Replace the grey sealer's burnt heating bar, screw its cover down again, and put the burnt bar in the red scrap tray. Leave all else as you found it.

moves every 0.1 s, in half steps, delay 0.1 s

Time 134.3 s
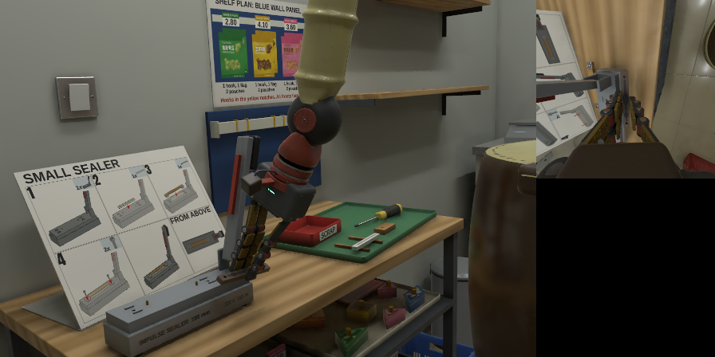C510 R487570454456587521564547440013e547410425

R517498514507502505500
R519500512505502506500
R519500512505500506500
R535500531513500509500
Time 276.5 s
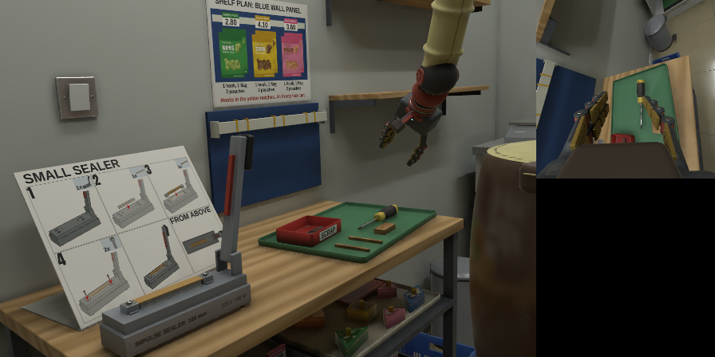C510 R583539575490564576564563456070e598406466

hold
hold
hold
hold
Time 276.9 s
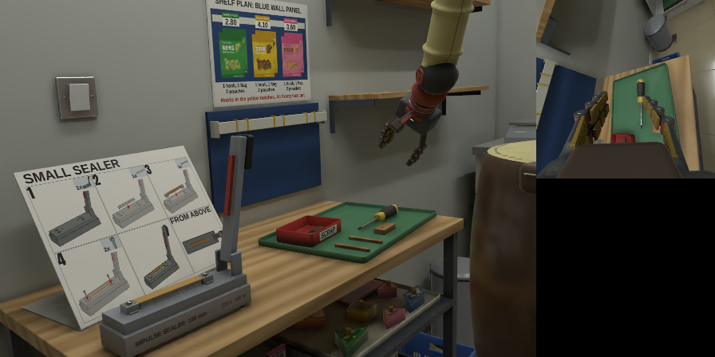C510 R583539575490564576564563456070e598406466

hold
hold
hold
hold
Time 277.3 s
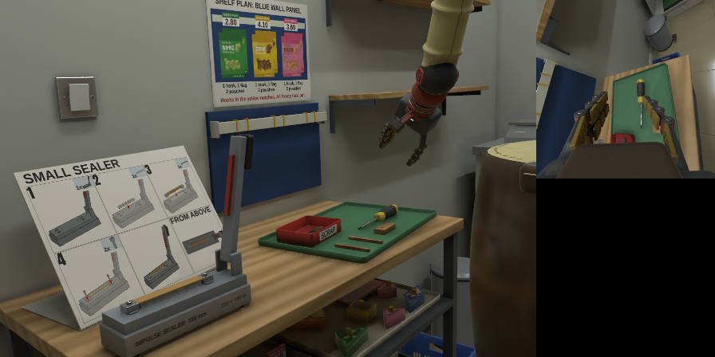C510 R583539575490564576564563456070e598406466

hold
hold
hold
hold
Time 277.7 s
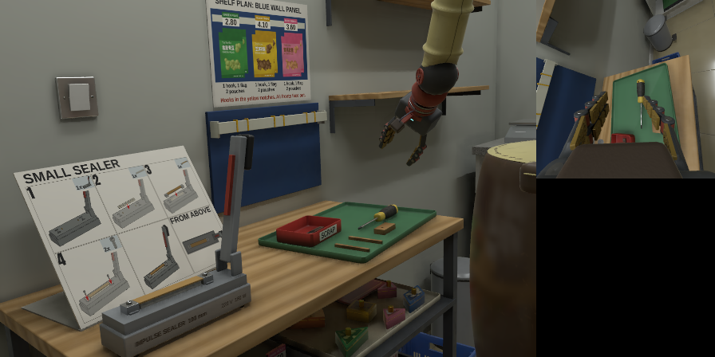C510 R583539575490564576564563456070e598406466

done
